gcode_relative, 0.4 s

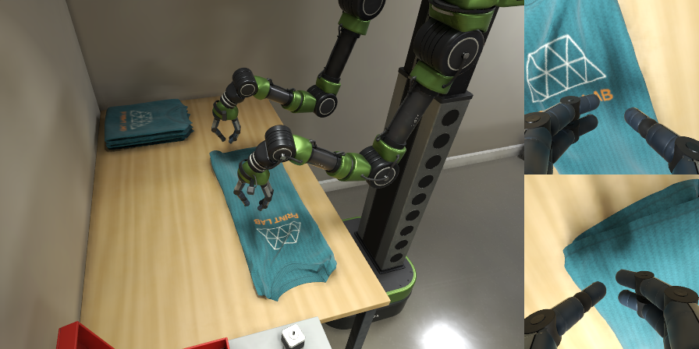R 576 -170 939, 0 0 -100, -96 30 0, 10, tips 0 -14 145, 12 13 147, -12 14 146. L 571 191 940, 0 1 -100, 90 -44 0, 25, tips 0 22 146, 12 -21 147, -12 -21 147. Base. Camera 778 963 1716, -22 -74 -64, -96 28 1

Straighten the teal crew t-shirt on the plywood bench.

T1 G91 G1 X20.1 Y0.7 Z-16.4 A-0.1 B0.1 C1.3 S13.4
T2 G91 G1 X9.2 Y-64.5 Z-15.5 A-0.2 B-0.4 C-4.9 S26.1
